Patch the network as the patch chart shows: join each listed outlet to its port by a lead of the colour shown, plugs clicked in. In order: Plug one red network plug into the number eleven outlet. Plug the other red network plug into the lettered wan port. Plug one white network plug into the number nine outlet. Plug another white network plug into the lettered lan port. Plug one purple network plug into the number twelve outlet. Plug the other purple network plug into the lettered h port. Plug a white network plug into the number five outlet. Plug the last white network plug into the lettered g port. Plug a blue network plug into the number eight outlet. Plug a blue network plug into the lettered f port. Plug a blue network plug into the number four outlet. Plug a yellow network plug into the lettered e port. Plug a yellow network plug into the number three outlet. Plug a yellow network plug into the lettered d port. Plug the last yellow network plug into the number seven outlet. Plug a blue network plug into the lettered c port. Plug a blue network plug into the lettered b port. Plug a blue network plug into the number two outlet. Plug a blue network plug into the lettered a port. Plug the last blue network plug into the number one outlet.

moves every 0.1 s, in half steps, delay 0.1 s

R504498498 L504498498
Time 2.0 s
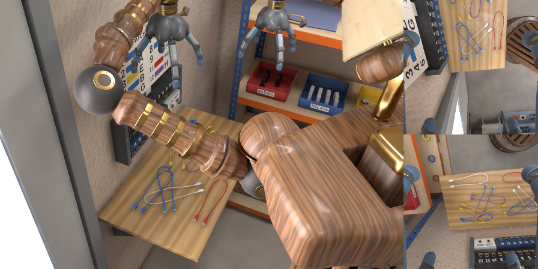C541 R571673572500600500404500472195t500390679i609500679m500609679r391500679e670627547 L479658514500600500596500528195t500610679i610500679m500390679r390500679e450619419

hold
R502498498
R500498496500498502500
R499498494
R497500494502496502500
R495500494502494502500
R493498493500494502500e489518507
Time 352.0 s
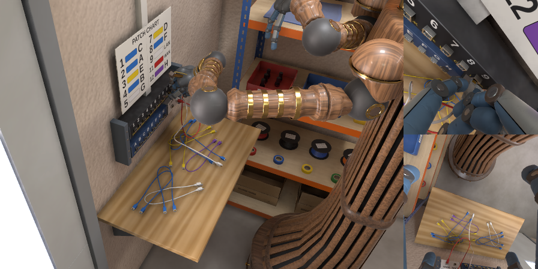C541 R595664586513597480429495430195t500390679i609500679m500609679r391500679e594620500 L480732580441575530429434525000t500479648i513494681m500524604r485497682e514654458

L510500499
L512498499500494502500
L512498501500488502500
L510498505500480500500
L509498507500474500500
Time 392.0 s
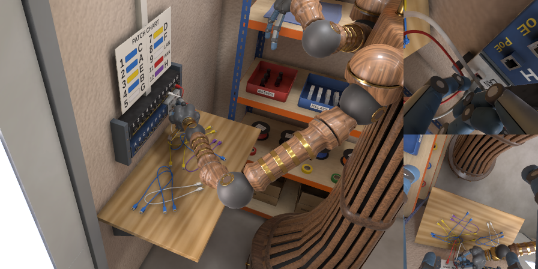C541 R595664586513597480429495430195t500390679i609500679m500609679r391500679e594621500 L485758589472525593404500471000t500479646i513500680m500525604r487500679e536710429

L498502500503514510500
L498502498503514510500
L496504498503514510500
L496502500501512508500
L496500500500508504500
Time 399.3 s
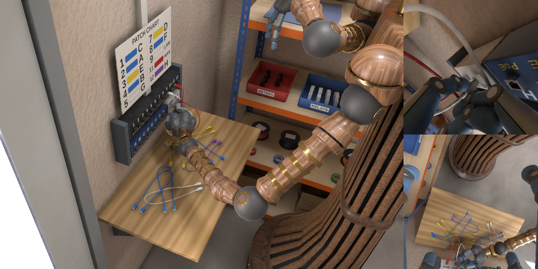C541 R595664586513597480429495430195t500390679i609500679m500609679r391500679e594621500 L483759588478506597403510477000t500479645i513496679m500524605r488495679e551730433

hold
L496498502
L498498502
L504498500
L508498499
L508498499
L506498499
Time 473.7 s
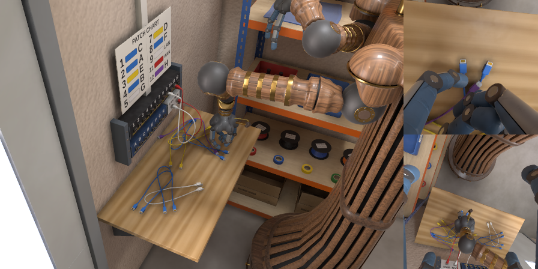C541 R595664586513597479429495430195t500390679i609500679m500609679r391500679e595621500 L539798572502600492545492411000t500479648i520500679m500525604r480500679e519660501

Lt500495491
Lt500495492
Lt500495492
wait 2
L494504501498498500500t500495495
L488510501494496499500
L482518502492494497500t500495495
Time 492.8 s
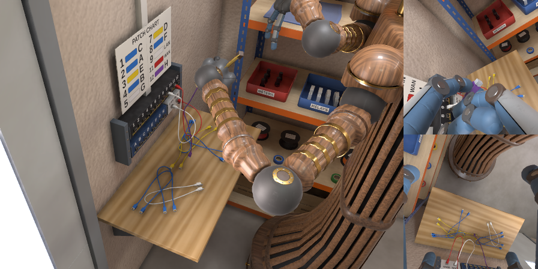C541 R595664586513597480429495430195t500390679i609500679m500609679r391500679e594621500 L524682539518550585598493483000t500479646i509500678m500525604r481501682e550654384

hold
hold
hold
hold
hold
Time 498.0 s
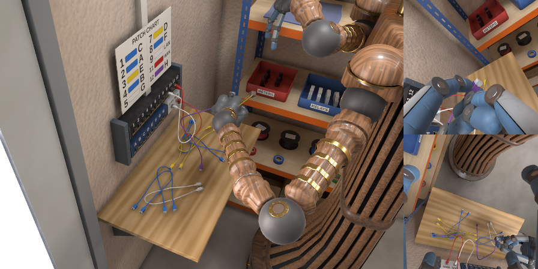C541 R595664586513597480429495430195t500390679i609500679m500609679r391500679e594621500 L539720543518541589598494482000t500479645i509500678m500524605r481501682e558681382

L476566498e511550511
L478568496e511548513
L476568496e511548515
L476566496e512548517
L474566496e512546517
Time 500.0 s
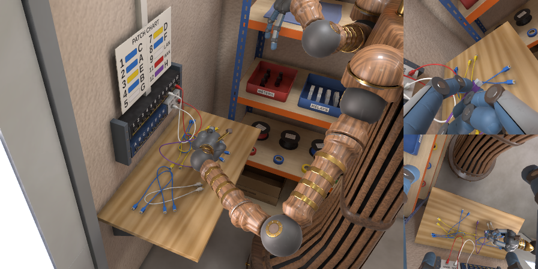C541 R595664586513597480429495430195t500390679i609500679m500609679r391500679e594621500 L524760541518542589598494483000t500479645i509500678m500524605r481501682e565709391

hold
hold
hold
hold
hold
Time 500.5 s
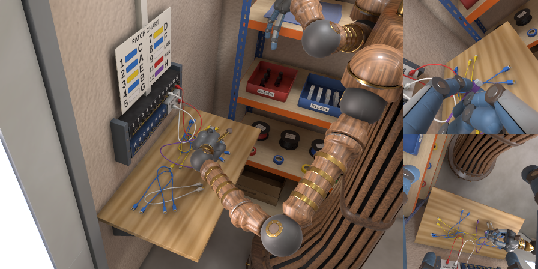C541 R595664586513597480429495430195t500390679i609500679m500609679r391500679e594621500 L524760541518542589598494483000t500479646i509500678m500525604r481501682e565709391

hold
hold
hold
hold
hold
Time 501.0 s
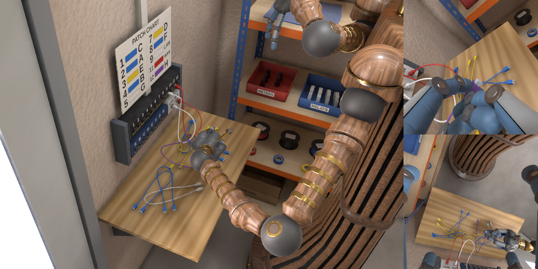C541 R595664586513597480429495430195t500390679i609500679m500609679r391500679e594621500 L524760541518542589598494483000t500479645i509500678m500524605r481501682e565709391

hold
L499502492
L494506482498502500500
L490512473
L485518463498504502500
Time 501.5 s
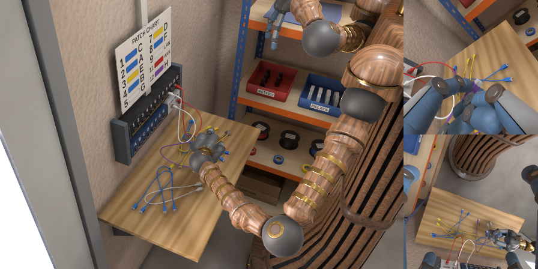C541 R595664586513597479429495430195t500390679i609500679m500609679r391500679e594621500 L523761538519542589598494482000t500479646i509500678m500525604r481501682e565709391

L480522452496504500500
L477526446494504501500
L479532446494506501500
L481536447494508501500e517524507
L483542449492508501500e513526509
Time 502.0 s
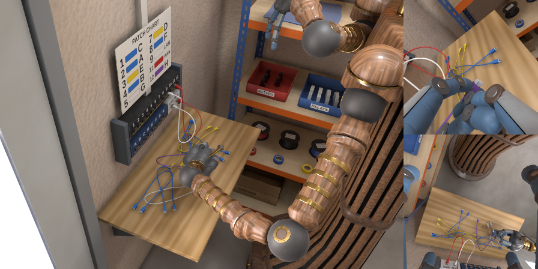C541 R595664586513597479429495430195t500390679i609500679m500609679r391500679e594621500 L517769523523546586597494478000t500479645i509500678m500524605r481501682e569710389

L488546453490508501500
L495548462488508503500
L502550472486508503500e495512514
L509552485484508503500e489510517
L516552497480508504500e475492512
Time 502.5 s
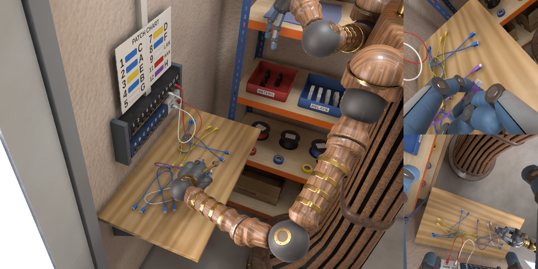C541 R594664586513597480429495430195t500390679i609500679m500609679r391500679e594621501 L514783512528554579595493471000t500479646i509500678m500525604r481501682e571715391

L521550508476506506500e465480511
L524544520474504506500e461476511
L526538526474502506500e457474516
L527532528474502506500e456474520
L527528532476500506500e452474524
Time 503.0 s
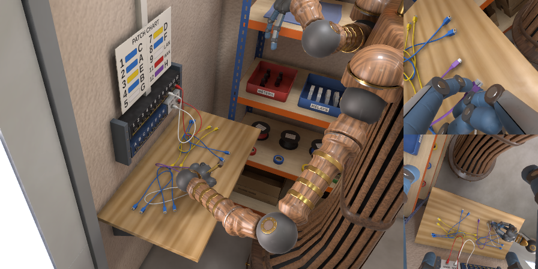C541 R594664586513597480429495430195t500390679i609500679m500609679r391500679e594621501 L520796516529571564594491468000t500479645i509500678m500524605r481500682e562710394

L527524532478500506500e452476528
L523520530480500504500
L518516526482500504500
L516514521484500503500
L513512515488500503500
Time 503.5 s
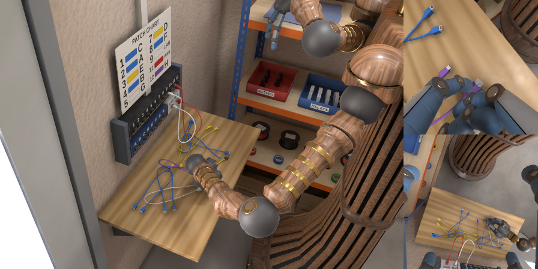C541 R595664586513597480429495430195t500390679i609500679m500609679r391500679e594621500 L526804523526583549595488470000t500479646i509500678m500525604r481500682e550704401

L509508509492500503500
L505504506
hold
Li500500501
Lt500495493i500499502
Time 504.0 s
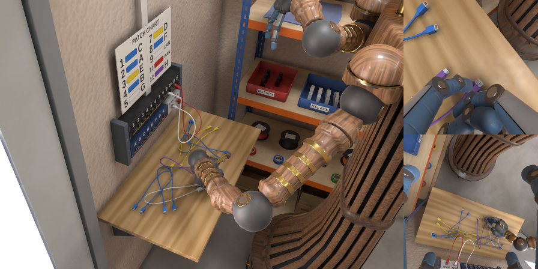C541 R595664586513597480429495430195t500390679i609500679m500609679r391500679e594621500 L527805524525586545595488471000t500479645i509500678m500524605r482500682e546702405

Li498499501
Li495499499
Lt500495494i490499495
Lt500495495i487500493
hold
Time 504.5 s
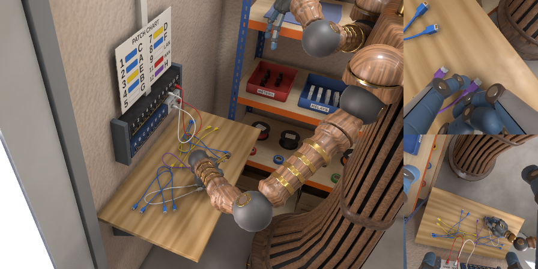C541 R595664586513597479429495430195t500390679i609500679m500609679r391500679e594621500 L527806525525586545595488471000t500479645i514499682m500525604r485500681e546702405

hold
hold
hold
L502492500502498500500
L502484500506498499500
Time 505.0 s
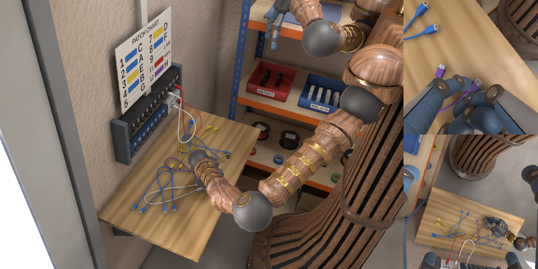C541 R595664586513597479429495430195t500390679i609500679m500609679r391500679e594621500 L527805525525585546595488471000t500479646i512500681m500524605r483500681e546702405

L502474500512496497500
L500464502518494494500
L499454506521492492500
L499446510525490490500
L497440514525488486500
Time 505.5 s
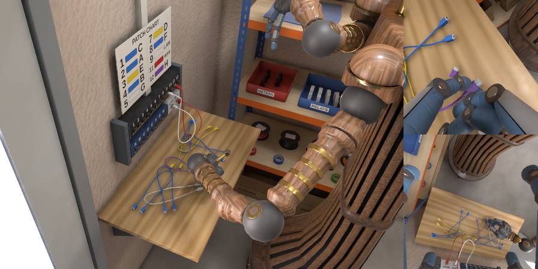C541 R595664586513597479429495430195t500390679i609500679m500609679r391500679e594621500 L526797525526578557596488474000t500479646i512500681m500525604r483500681e553704399

L496436520525488484500
L494436523524486482500
L494434523524484480500
L492434519524484482500
L493436515524484482500
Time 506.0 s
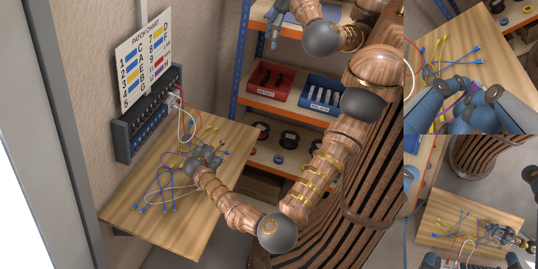C541 R594664586513597479429495430195t500390679i609500679m500609679r391500679e594621500 L524777531527556578596476484000t500479646i512500681m500524605r483500681e563711394

L491436509522482482500
L488438501522482482500
L485450487521486484500
L484464475517488488500
L485480461511490493500
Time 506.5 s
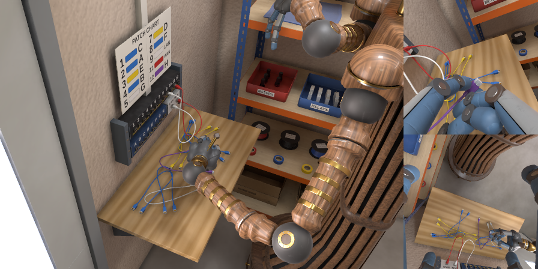C541 R595664586513597479429495430195t500390679i609500679m500609679r391500679e594621500 L519761531521535591593464492000t500479646i512500681m500525604r483500681e574719392

L485494449506494495500
L483508443
L485518439
L487526441498502500500
L487532445
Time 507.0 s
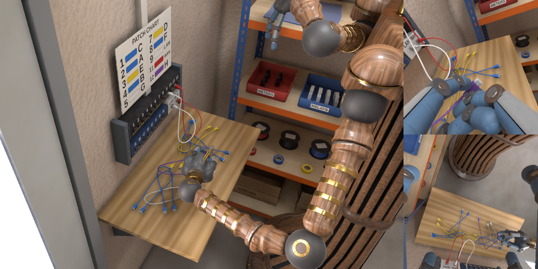C541 R595664586513597479429495430195t500390679i609500679m500609679r391500679e594621501 L514762515518531593592461495000t500479646i512500681m500524605r483500682e583721388

L489540449496502498500
L492546451494502499500
L494550454492504501500
L494550458492504501500
L499550464492502499500
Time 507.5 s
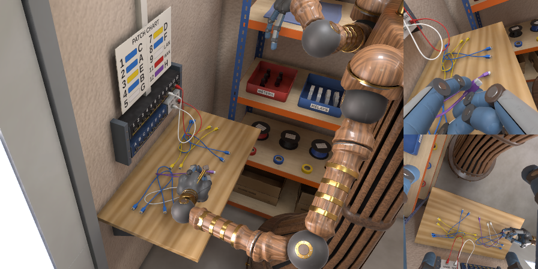C541 R595664586513597479429495430195t500390679i609500679m500609679r391500679e594621501 L511774502520534592592461494000t500479646i512500681m500525604r483500682e584721388

L503550470490502499500
L508550477490504501500
L513550483490504501500
L515546491490502499500
L516542497492502499500
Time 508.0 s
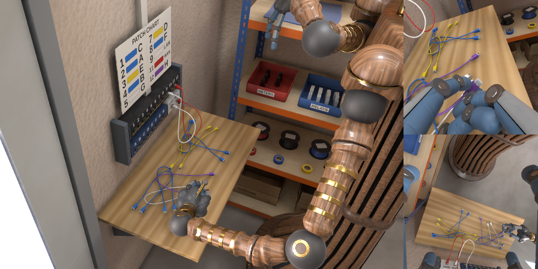C541 R595664586513597480429495430195t500390679i609500679m500609679r391500679e594621501 L512789494523541588591460495000t500479646i512500681m500524605r483500682e584722389

L516536503492504501500
L514530505492502501500
L512522505494502501500
L511516507496502500500
L509510507
